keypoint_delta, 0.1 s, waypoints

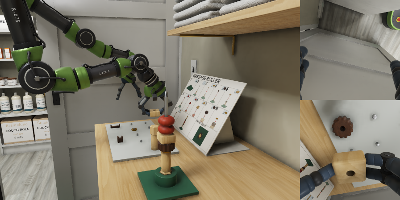R 17 262 888, -1 98 21, -100 0 -7, 37, tips 0 -27 129, 12 26 131, -12 27 130. L -136 271 1325, 0 100 0, -89 0 -46, 126, tips 0 75 145, 12 -74 147, -12 -74 147. Base. Camera 378, 0 22 98, 100 1 0

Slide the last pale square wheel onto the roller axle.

R499448441498500486527499511t500505498i500496499m500497499 L500499499500501501500500501 B500500500
